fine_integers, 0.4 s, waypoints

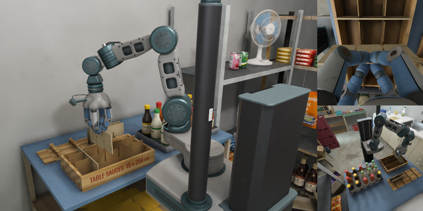R 435 211 178, -7 0 -100, 71 -70 -5, 2, tips 0 -11 155, 11 0 157, 0 11 157, -11 0 156. Base. Camera -470 641 613, 73 -60 -32, -63 -78 1
43516,21149,17810,-28672,-12039,1052,213,0,-1054,15537,1057,0,15654,0,1059,15661,-1066,0,15609,0,0,0

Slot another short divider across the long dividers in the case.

43599,21217,14795,-28889,-12275,864,0,0,1523,13661,-3060,0,11985,0,-3066,11987,2860,0,12163,4,1,0
